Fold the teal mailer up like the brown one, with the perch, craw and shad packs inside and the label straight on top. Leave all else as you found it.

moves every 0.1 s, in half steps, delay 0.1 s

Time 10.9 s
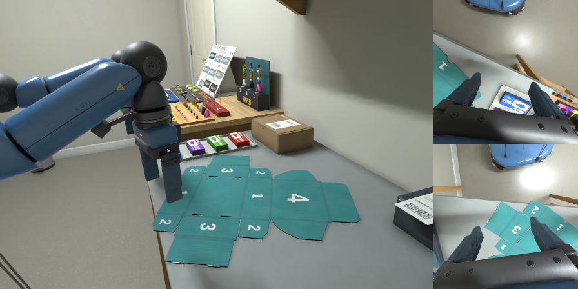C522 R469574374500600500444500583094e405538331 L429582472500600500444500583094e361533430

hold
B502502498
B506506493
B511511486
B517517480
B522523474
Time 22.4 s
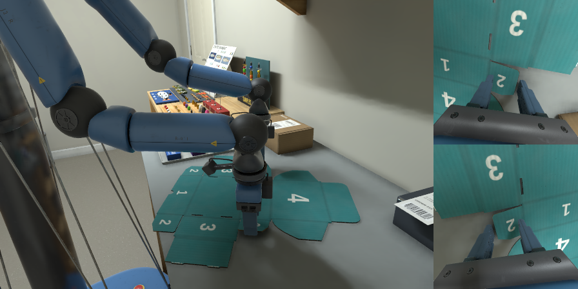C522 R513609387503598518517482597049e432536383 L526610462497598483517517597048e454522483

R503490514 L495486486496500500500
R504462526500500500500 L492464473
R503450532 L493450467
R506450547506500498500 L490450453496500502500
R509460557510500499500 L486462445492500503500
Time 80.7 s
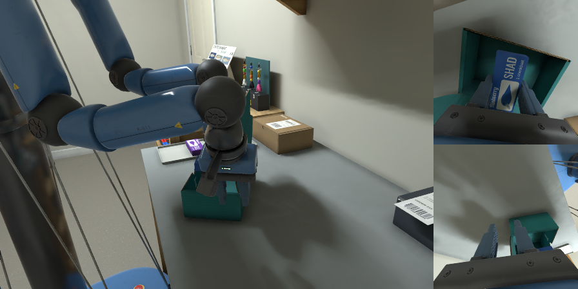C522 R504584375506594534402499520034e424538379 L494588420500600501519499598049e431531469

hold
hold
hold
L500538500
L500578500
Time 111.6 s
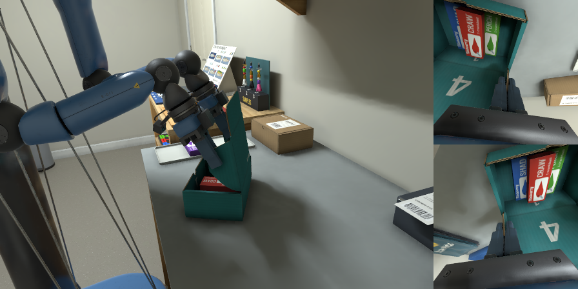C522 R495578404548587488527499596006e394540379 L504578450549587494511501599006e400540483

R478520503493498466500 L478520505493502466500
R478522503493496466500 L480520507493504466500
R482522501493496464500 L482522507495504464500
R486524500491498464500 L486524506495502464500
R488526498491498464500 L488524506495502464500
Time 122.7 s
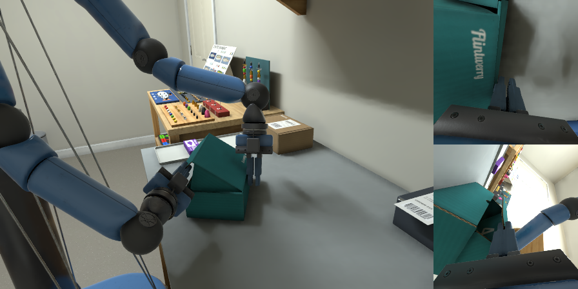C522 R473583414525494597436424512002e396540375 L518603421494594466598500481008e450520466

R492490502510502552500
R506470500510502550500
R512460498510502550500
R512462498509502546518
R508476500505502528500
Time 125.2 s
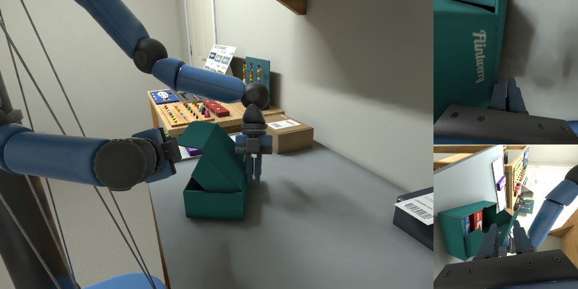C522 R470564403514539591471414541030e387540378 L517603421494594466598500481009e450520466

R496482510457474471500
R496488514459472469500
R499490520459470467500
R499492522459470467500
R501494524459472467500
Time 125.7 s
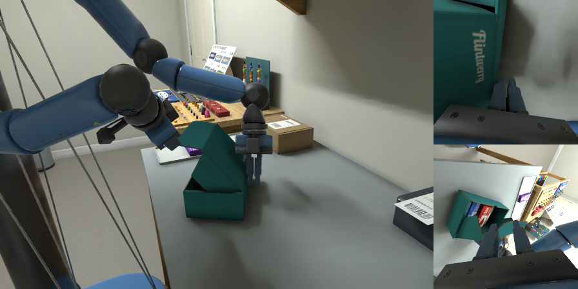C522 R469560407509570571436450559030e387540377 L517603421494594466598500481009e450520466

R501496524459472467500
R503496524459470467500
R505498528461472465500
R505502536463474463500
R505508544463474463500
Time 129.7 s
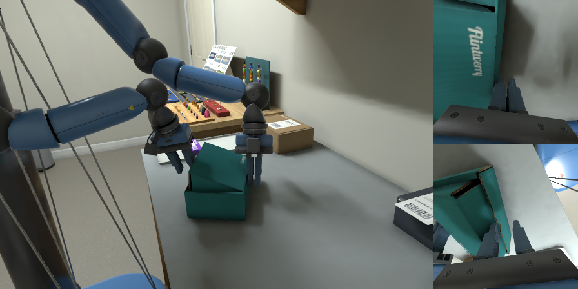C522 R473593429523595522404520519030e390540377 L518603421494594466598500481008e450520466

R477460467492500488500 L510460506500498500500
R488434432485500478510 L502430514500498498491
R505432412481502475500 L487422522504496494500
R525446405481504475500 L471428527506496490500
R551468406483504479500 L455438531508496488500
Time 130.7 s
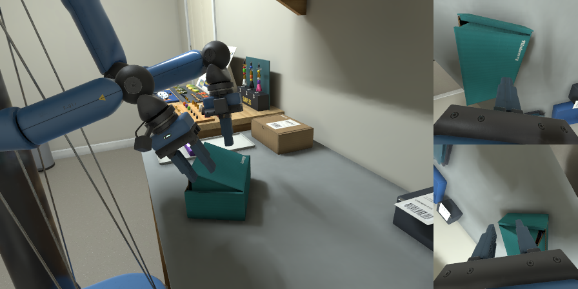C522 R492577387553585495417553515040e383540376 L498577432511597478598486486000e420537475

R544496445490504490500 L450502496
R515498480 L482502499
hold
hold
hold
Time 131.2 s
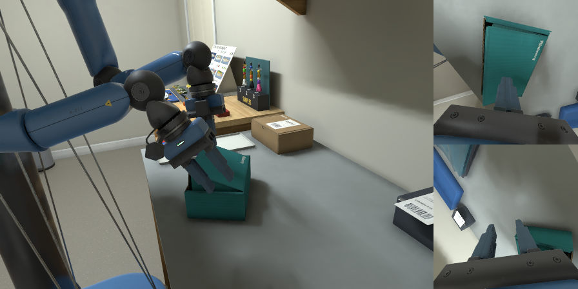C522 R498576379556582491419557514040e386540376 L492577431511597480598486486000e415538476

hold
L486532502502498500500
L474562505502496500500
L476560505
L486546504
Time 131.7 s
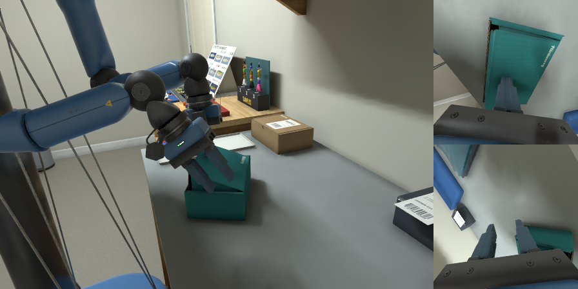C522 R498576379557582491419557514040e386540376 L488587432511598481598486487000e410539478

L492540502
L494538500
R500500500 L498530500
L500520500
L500510500
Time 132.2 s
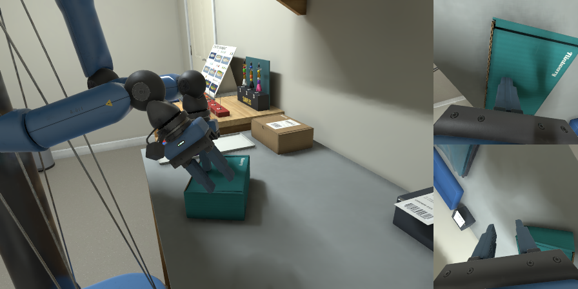C522 R498576380557582490419557514040e386540376 L487595432511598481598486487000e408539478

hold
hold
hold
L508482512498500502500
L519456525496500502500
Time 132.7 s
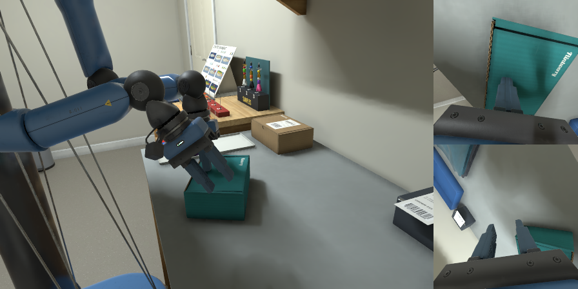C522 R498576379557582491419557514040e386540376 L487594433511598481598487487000e409539478

L535452541492500500500
L544466557490500500500
L548472563490500500500
L546476559492500500500
L527486535
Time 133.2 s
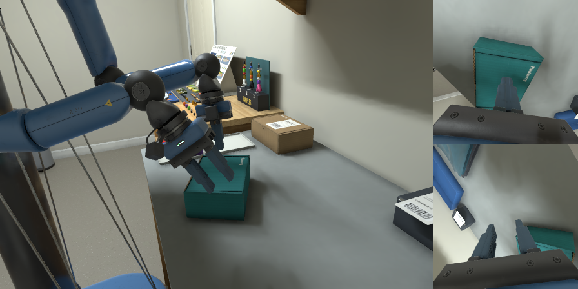C522 R498576380557582491419557514040e386540376 L499584447510596473598486488000e415538480

hold
L500498500500500500500
hold
B500500501
B501499508
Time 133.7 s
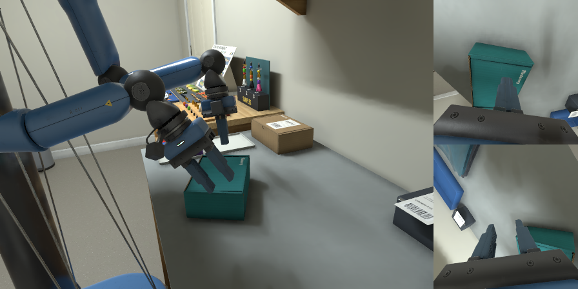C522 R498576380557582491419557514040e386540376 L500583449510596473598486488000e416538481

B504497522
B507495537
B509494550
B510493560
B511492567
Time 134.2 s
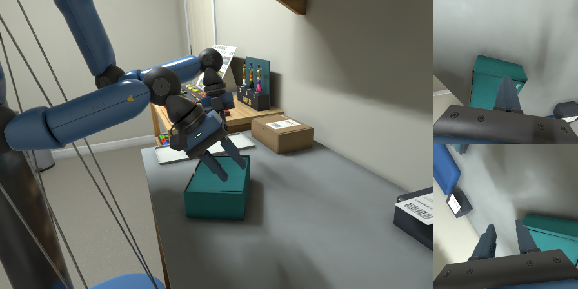C522 R506576394557582498418557503040e394540376 L500583463514596474599486501000e413538483

B512492569
L498500500 B512492568
B511493564
B509494556
B507495545
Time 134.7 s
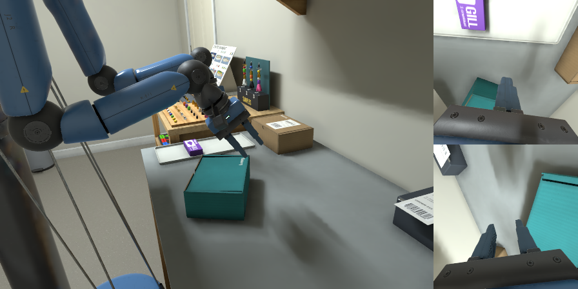C522 R518576424556582512420557482040e414540379 L494584489520596478596486526000e405538487

B505496531
B503498516
hold
hold
hold
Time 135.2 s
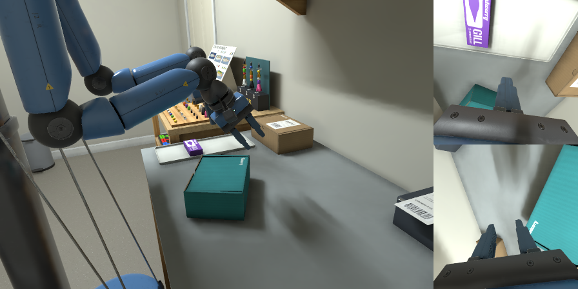C522 R520576435555582517422557476040e421540382 L491583497521596480593486533000e402538488

hold
hold
R534504459499502493500
R569510417500504485500
R581512401499506482500
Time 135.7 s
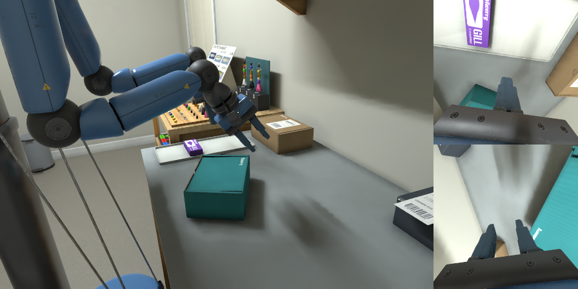C522 R525577429558580516424560477040e421540382 L491584498521596480593486533000e402538488

R582510399499506482500
R581510401499506482500
R579510400498506481500
R581510401498506479500
R581510401498506479500
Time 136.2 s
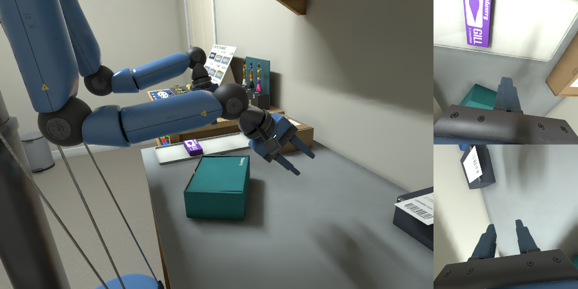C522 R550581399572568512435573480040e427540384 L491583497521596480593486533000e402538488

R581510401499506482500
R579510400499506482500
R581510401498506481500
R582512408498506481500
R588526444500504487500
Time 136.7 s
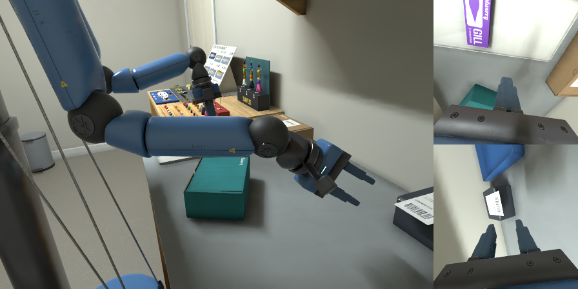C522 R570584375583556508446582482040e441539382 L491583497521596480593486533000e402538488

R590542482
R562532500499502497500
R522512504
hold
hold
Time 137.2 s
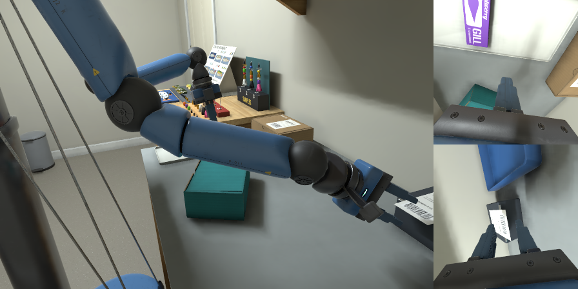C522 R585590370585552507450585483040e460533378 L491584497521596480593486533000e402538488

hold
hold
R503502499
R504502500
hold
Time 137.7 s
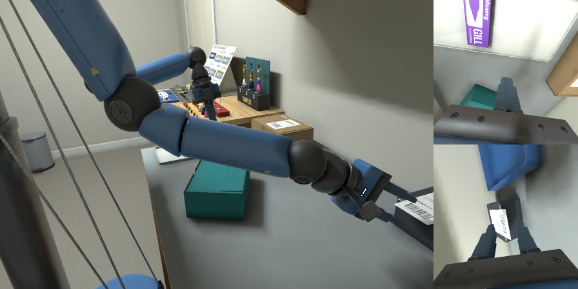C522 R585590370585552507450585483040e460532378 L491584497521596480593486533000e402538488

hold
hold
R513508510
R528516521500498500500
R533512520
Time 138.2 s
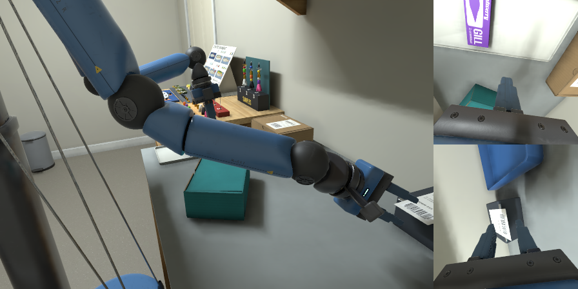C522 R587591372585552507450585483040e462532378 L491583497521596480593486533000e402538488

R529506513
R524502509
R521500507500500500460
R514496504
hold
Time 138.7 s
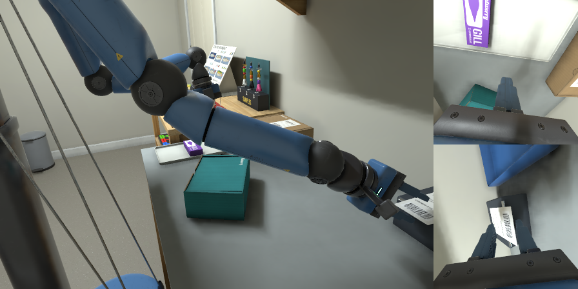C522 R594593375585552508450585483040e473526378 L491584497521596480593486533000e402538488

R498496499
hold
R500496500
R500496500
hold
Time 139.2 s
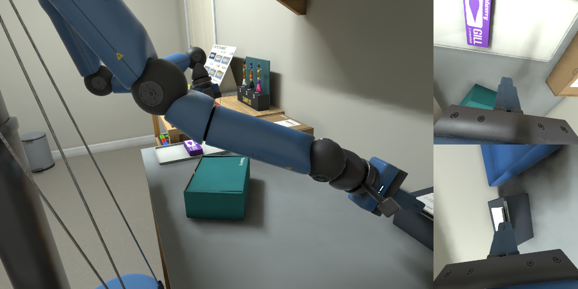C522 R594592375585552508450585483000e473526378 L491583497521596480593486533000e402538488

hold
hold
hold
hold
R497498501
hold
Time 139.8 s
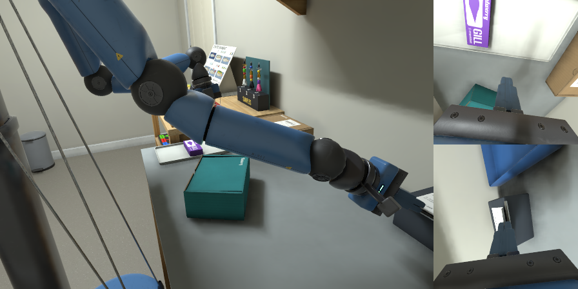C522 R594592375585552508450585483000e473526378 L491584497521596480593486533000e402538488

hold
hold
hold
R500468500
R500436500 L502500496
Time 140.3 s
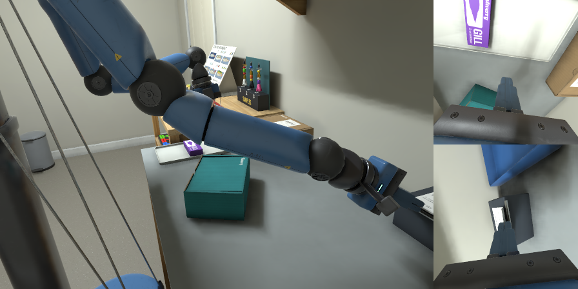C522 R594591375585552508450585483000e472526378 L491583497521596480593486533000e402538488

R495406502 L504500478500506500500
R481392509500502500500 L506500459500512500500
R442422526500508500500 L507498451500514500500
R404464546500514500500 L507498451500512500500
R388490556500516500500 L507498452500512500500
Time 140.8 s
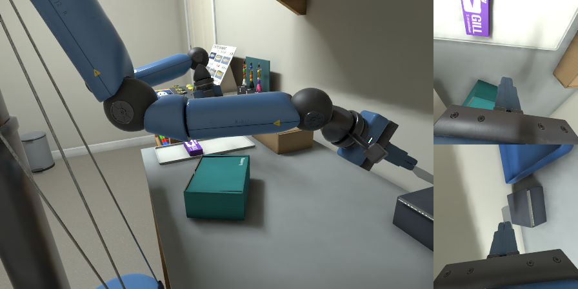C522 R582569380585552502448584486000e452536383 L493584487519596478596486525000e403538487

R385498557501514498500 L508500453500514500500
R385502557501514498500 L509500451498514499500
R385506557500516500500 L510498450498514499500
R385506557500514500500 L509498451500512500500
R385506557500514500500 L507500451500512500500
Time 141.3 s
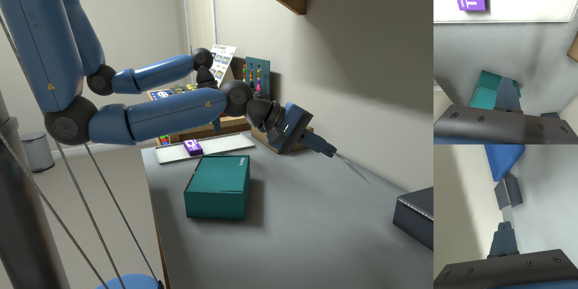C522 R551568396585552490447585493000e423540383 L495583474516596476598486512000e406537484

R384506556500514500500 L507500451500514500500
R383506558500514500500 L509498451500514500500
R383506558500514500500 L509498451500512500500
R385506557500514500500 L509500451498512499500
R385506557501514503500 L509500451498514499500
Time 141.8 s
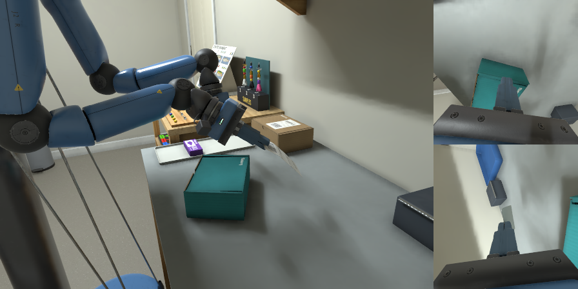C522 R522569409583551478447585500000e411539374 L497583461513596474599486501000e410536482

R385506557501514503500 L509498451500514500500
R384508556499514502500 L509500451500514500500
R390508553499514502500 L508500455500512500500
R431506534499508502500 L504500473
hold
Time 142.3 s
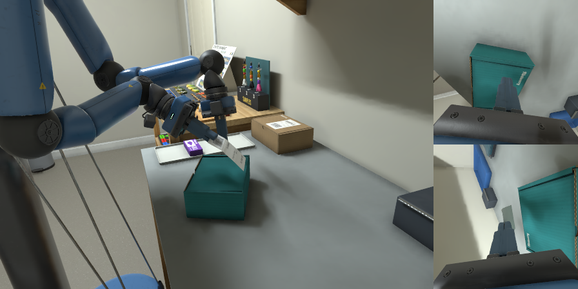C522 R492569423580551468448585508000e418538367 L500584449510596473598486489000e415534478

hold
R499504502499500502500
hold
R499506502
R498528504
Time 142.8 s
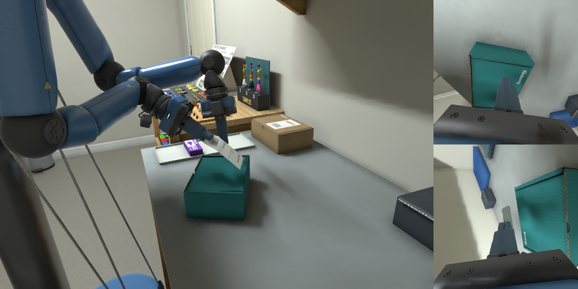C522 R491570424579552467448585508000e419539368 L500584449510596473598486489000e415534478

R497550505 L500500500500502500500
R487556505
R474552504
R474546504
R483540503 L498498499
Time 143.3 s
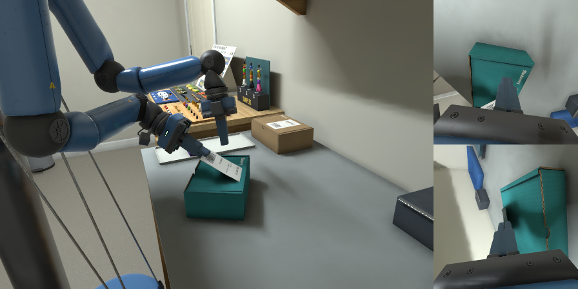C522 R487584425579551467448585508000e421539369 L500584449510596473598486488000e415534478

R490540502
R493540501
R497524501
hold
R500500500
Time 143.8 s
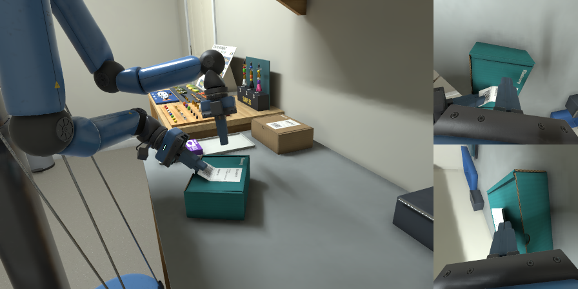C522 R485591426579551467448585508000e421539370 L500583448510596473598486488000e415534478

hold
L501500494
L500504462504500502500
L496508428508500506500
L495510410510502507500
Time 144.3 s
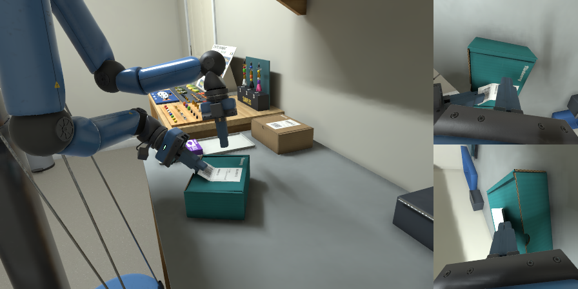C522 R485591426579552467448585508000e421539370 L499584443509596475599488488000e416533476

L496514412509502504500
L491530430507500503500
L487546452505500503500
L491546476
R499500502500500500514 L496534494
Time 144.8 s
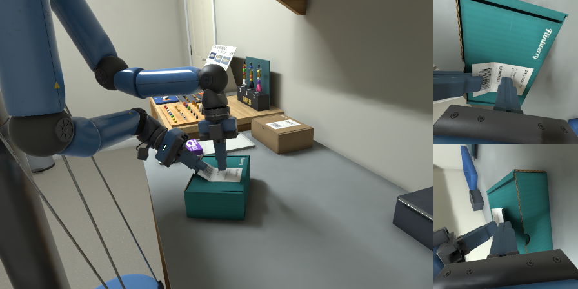C522 R485591426579552467448585508000e421539370 L497593424505598482599493487000e421530467

L499518502
hold
hold
hold
L499516502499500502500
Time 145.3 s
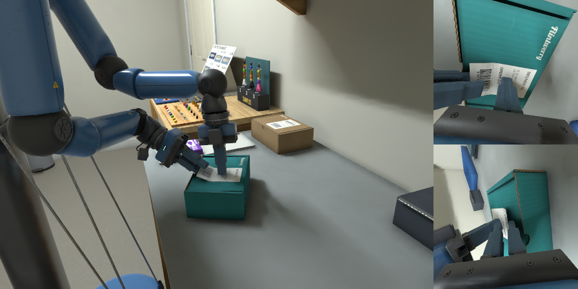C522 R485591426579552467448585508014e421539370 L497594424505598482599492487000e421530466

R500500500 L502514501
L512500499
R501498498 L525488498
R487490490 L542490495
R471482476500500500516 L540504494
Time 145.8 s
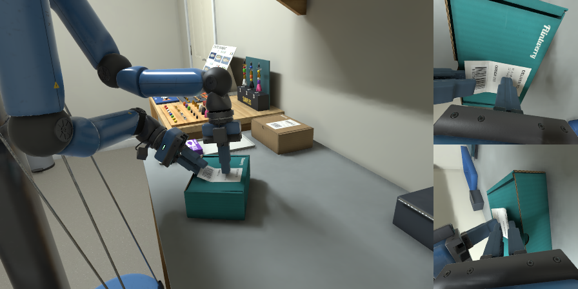C522 R484590425579552467448585508014e421539369 L502593423504598482599493487000e426527465

R471470447 L524514496
R480464418501500503540 L503514499
R488472406508496521540 L479498503
R495484412516490538527 L462484507
R496490432516490536500 L460480506
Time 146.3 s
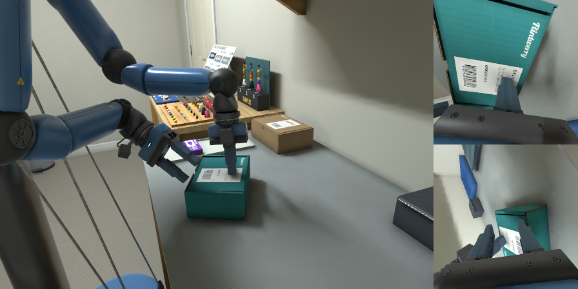C522 R479584407573562472438578510054e417534351 L503593423504598482599493487000e428525464

R494492451514494526500 L460490506
R492492459511494523500 L461498508
R494492460509494524500 L464500507
R496492461508494521500 L469504505
R496494461509494519500 L472508503
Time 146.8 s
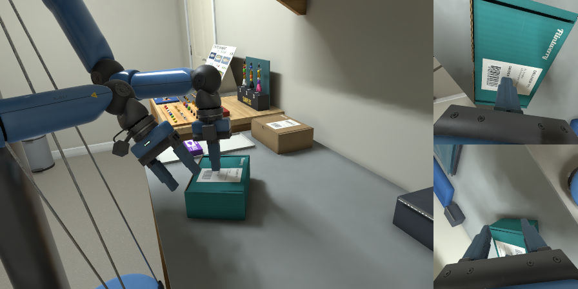C522 R478582393555582485419557513060e389525347 L492591425505598482599493487000e417532468

R498494462509494519500 L474508504
R497494463509496519500 L474508504
R498494475507496514500 L480512504
R499498488 L490518502
L497516501
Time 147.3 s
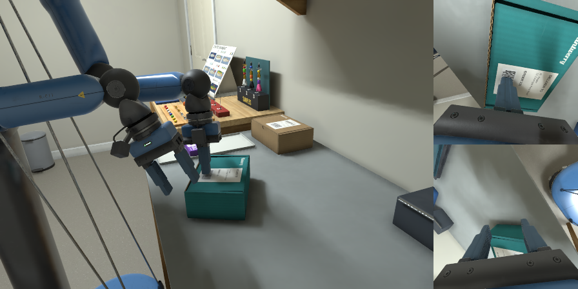C522 R477580385543590494411543513060e373524375 L486595426505598481599493487000e411534470

L500510500
R501500498
hold
hold
hold
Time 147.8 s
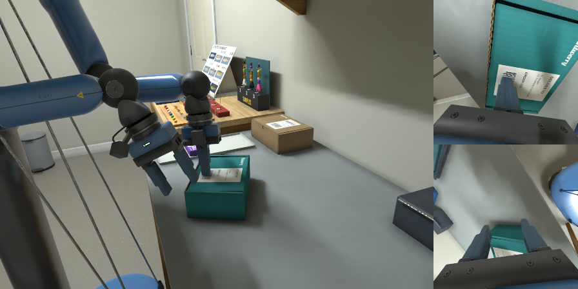C522 R476580385543590494411543513060e373524375 L486595426505598482599493487000e411534470

hold
R504500500
hold
hold
hold
L504468520500500500540
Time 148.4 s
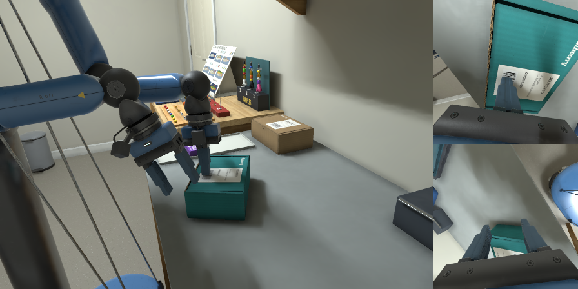C522 R477580385543590494411543513060e373524375 L486595426505598482599493487000e411534470

L508432545499500497540
L516440580498500495540
L520468610499500493540
L520482624499498493540
L522484625500498491528
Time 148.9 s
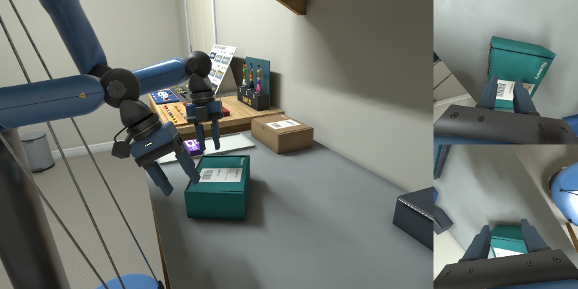C522 R477580385543590494411543513060e373524375 L490583449510598480598488488046e407536477

L522486625500498491500
L522486614499498493500
L514490570
L506496525
L502498501503500499500
